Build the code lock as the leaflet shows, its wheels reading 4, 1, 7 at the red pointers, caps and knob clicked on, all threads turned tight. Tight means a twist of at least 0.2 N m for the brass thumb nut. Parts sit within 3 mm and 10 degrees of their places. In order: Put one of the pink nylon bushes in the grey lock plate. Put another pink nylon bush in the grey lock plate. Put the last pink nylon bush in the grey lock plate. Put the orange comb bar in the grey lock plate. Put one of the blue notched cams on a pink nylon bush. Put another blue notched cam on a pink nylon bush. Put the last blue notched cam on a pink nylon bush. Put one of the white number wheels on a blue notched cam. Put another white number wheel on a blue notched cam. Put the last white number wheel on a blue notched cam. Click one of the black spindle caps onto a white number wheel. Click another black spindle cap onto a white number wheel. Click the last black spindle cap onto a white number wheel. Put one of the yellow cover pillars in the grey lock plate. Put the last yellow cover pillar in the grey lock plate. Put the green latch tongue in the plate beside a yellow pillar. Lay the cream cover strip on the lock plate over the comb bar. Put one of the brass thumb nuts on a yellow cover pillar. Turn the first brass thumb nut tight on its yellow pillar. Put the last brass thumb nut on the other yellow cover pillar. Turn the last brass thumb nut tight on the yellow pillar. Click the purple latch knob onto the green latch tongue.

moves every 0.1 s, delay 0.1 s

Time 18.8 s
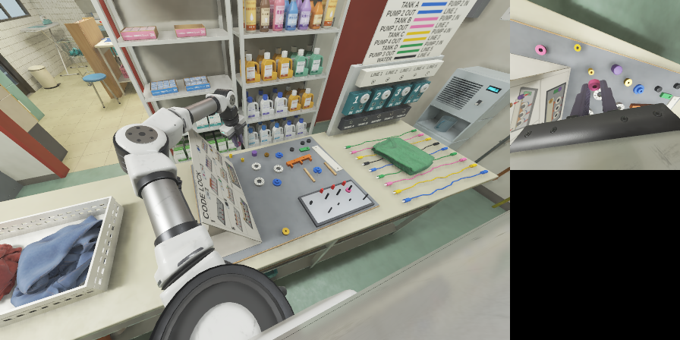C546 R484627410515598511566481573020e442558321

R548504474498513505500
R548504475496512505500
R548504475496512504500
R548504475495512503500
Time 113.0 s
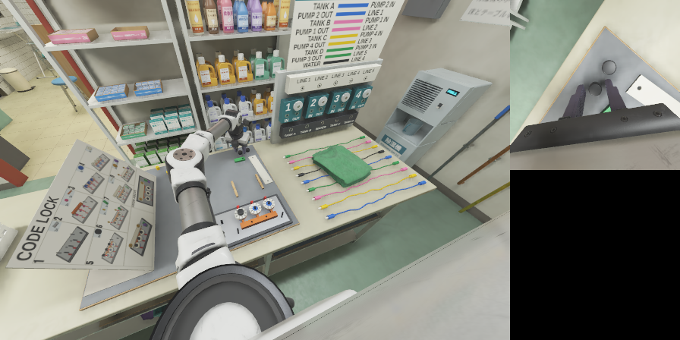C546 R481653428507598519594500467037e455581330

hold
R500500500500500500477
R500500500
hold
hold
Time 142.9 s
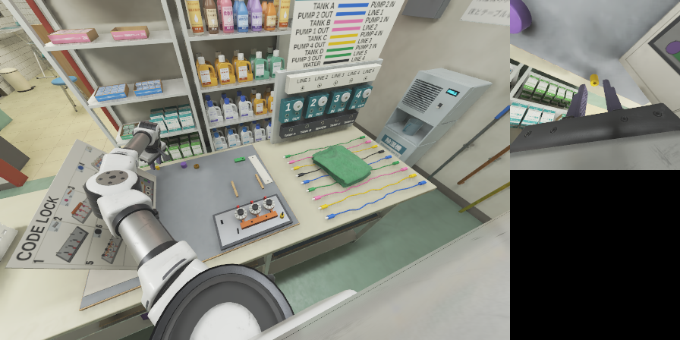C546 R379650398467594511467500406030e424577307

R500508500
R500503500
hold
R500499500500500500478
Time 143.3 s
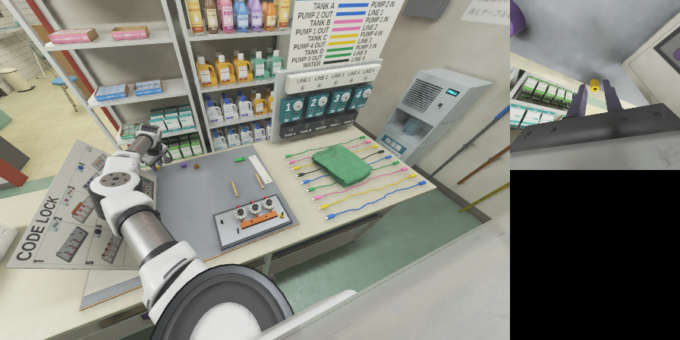C546 R379652398467594511467500406030e424579307

hold
hold
hold
hold
hold
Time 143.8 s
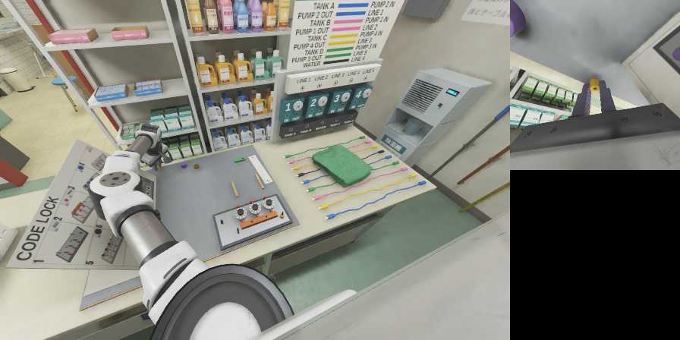C546 R379652398467594511467500406015e424579307

hold
hold
R500484500
R503468498500499499500
R513461490500496499500
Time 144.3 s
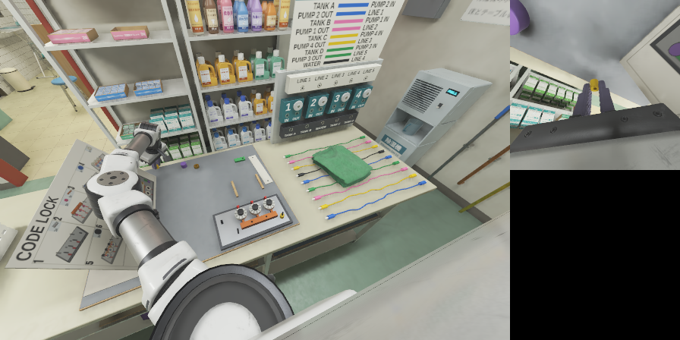C546 R379648398467594511467500406015e424578307

R525466480500493499500
R535476471500490498500
R541486466500488497500
R544494465499487497500
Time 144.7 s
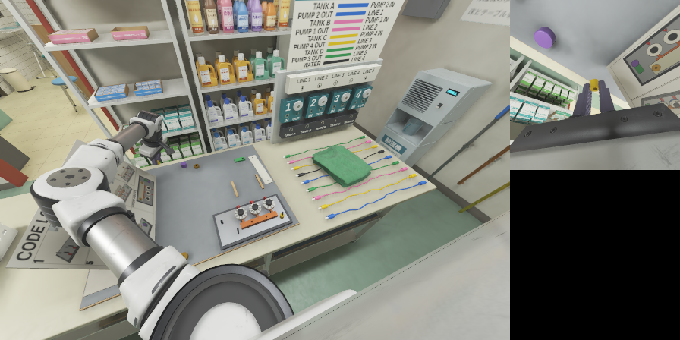C546 R391635389468594508478501402015e418565298

R545498465499487498500
R545501465499487498500
R545501464499487498500
R545501464499487498500
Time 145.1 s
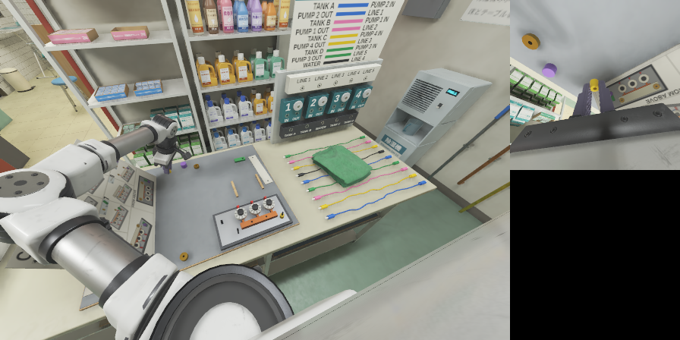C546 R409634375469595502496501400015e414557288

R545501465499487498500
R545501464499487499500
R545501465499487499500
R545501465499487499500
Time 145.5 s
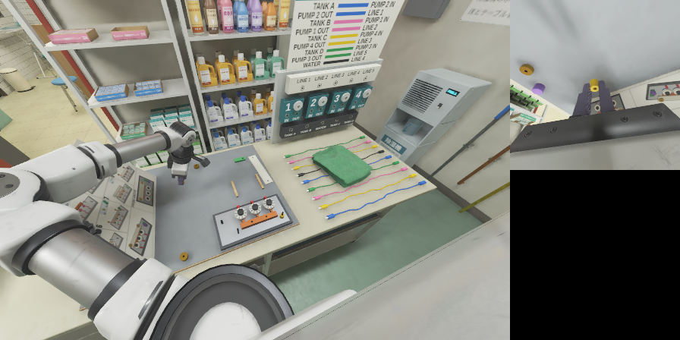C546 R428634359470595496514501401015e413551282

R545501465499487499500e497504496
R545501465499487500500e495513498
R545501465499487500500e498509502
R545500465499487500500e502501506
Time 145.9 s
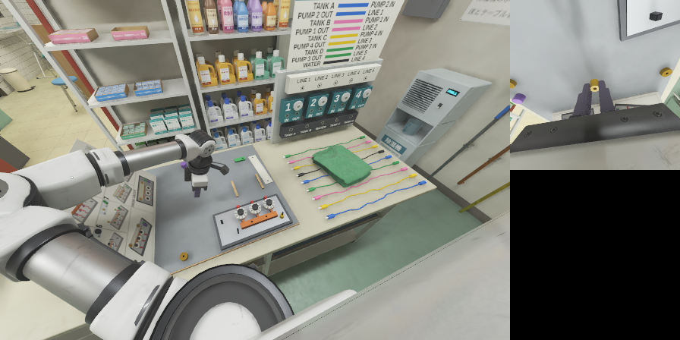C546 R446634345471595490532500405015e412551281

R545500465499487500500
R545500465499487501500
R545501465498487501500
R545501465498487501500
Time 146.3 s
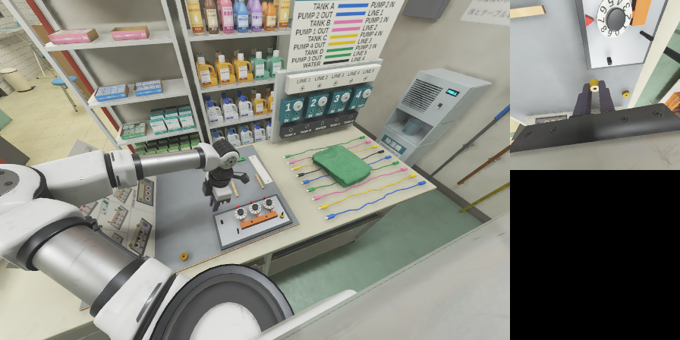C546 R465634330472595484549500413015e414551284

R544501466499487501500
R538502471499489501500
R530504477499491500500
R517503487499495500500
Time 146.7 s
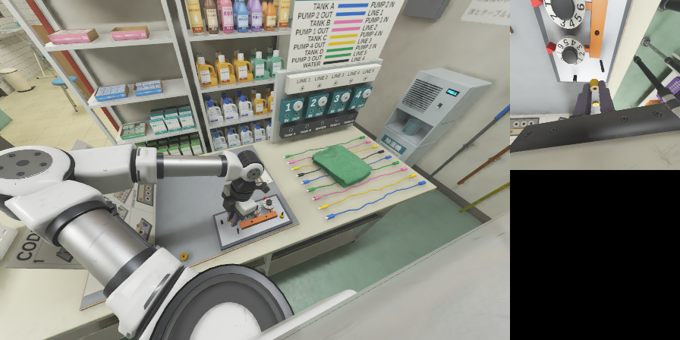C546 R481635316473594479563500422015e419550293

R506501495
hold
hold
R500506501
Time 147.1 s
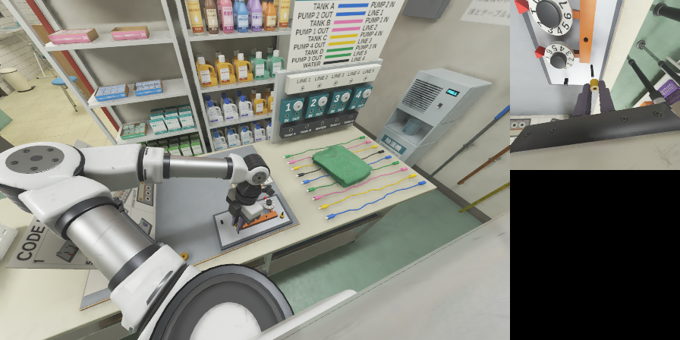C546 R484635314474594477565500424015e420550296

R499511501
R499511501
R500508501
R500509500
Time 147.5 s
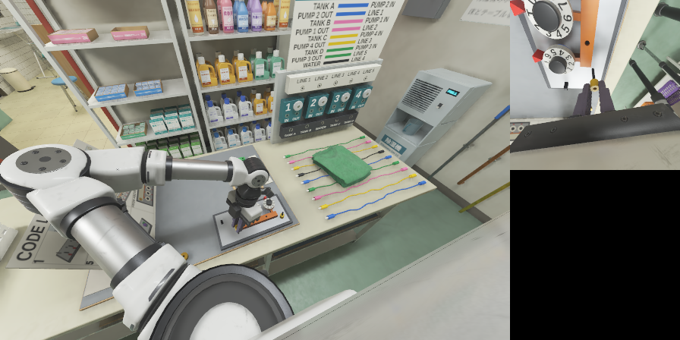C546 R484639314474594477565500424015e420552297

R500513500
R500517500
R500517500
R500514500
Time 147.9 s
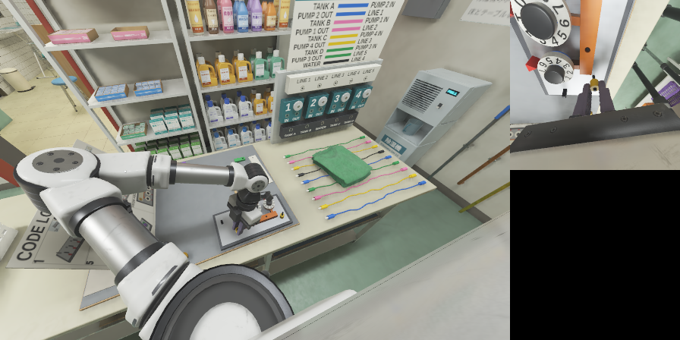C546 R484645314474594477565500424015e421555298

R500510500
hold
R500502500
hold
hold
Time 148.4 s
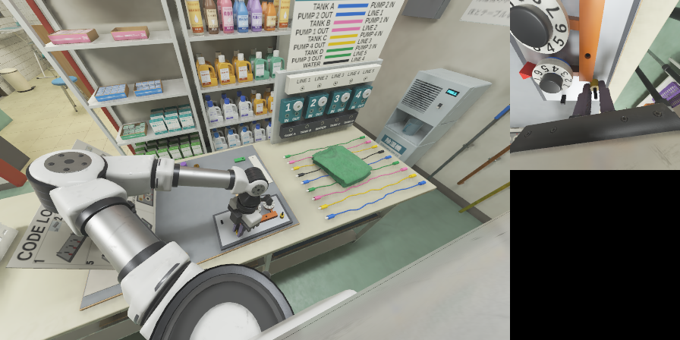C546 R484648314474594477565500424015e421558300

R500502500500500500514
hold
hold
hold
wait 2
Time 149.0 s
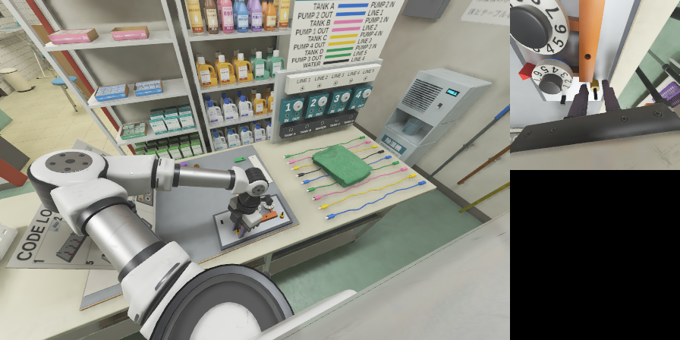C546 R484648314474594477565500424029e421558300

hold
hold
R500484500
R500468503501500499506
R500463513501501498500
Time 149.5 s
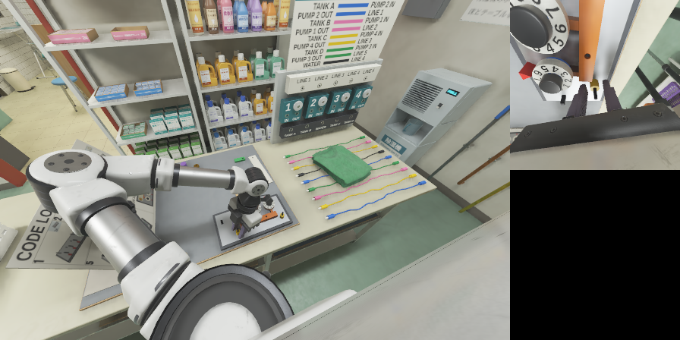C546 R484646314474594477565500424029e421556299

R499468526501503498500
R499481541501504496500
R499493551502505495500
R499500556502506495500
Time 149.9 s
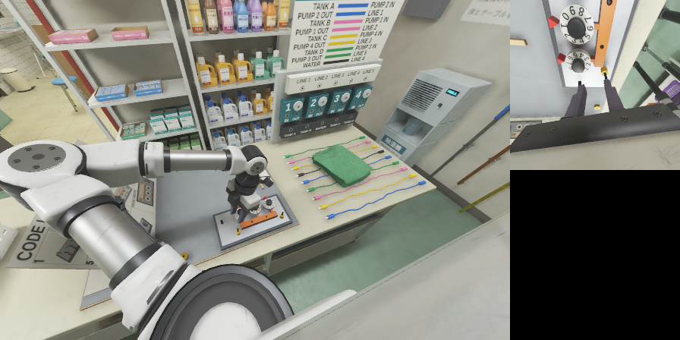C546 R484633325477595480563499422035e421550297

R499501557503507495500
R499501557503507495500
R499501557504506495500
R498501557504506495500
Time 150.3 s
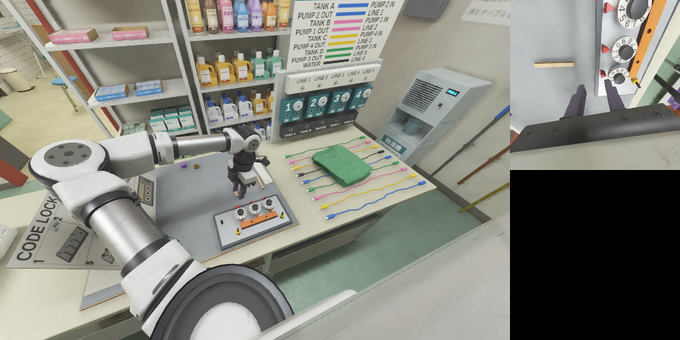C546 R484633348483597484555496417035e424555303

R498501557504506495500
R499501557504507495500
R499500557504507495500
R499500557504506496500
